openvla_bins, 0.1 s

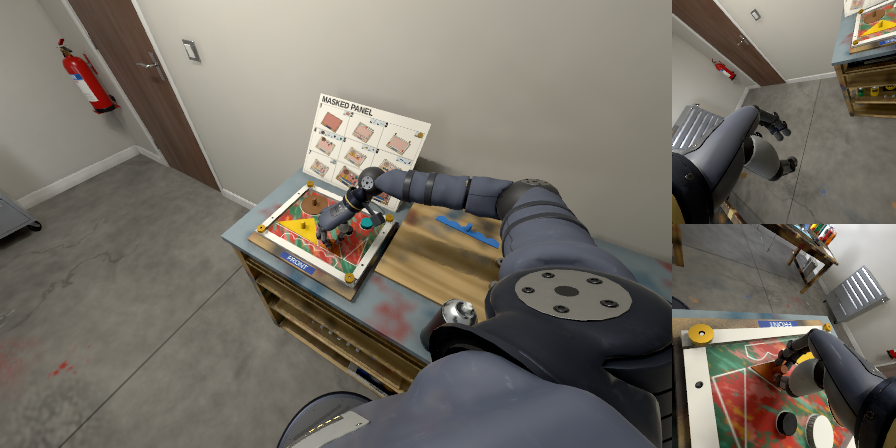R -8 52 724, 0 65 76, -97 18 -15, 10, tips 15 34 125, 24 59 125, 6 59 125, -10 43 56, -22 42 51. L -580 197 169, 0 66 76, 17 74 -65, 34, tips 15 -22 124, 24 -72 126, 6 -71 125, -10 -40 66, -22 -39 60. Base. Head -30 49. Camera 1498, 0 -66 -75

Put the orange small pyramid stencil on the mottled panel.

128 128 128 128 128 128 49 128 126 128 128 130 128 128 130 128 128 128 128 128 128 128 128 128 128 128 128 128 91 128 128 128 128 128 128 128 128 128 128 128 128 128 128 128 128 128 128 128 128
